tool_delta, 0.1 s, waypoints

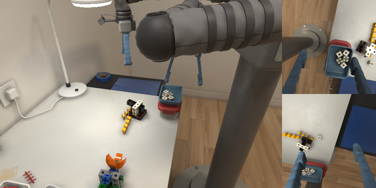R -72 329 820, 0 100 0, -16 0 99, 124. L 159 374 673, -3 99 -16, -98 0 22, 114. Camera 553, -1 54 84, 100 2 0

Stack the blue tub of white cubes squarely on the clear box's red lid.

R500500500 L502497499501501501500
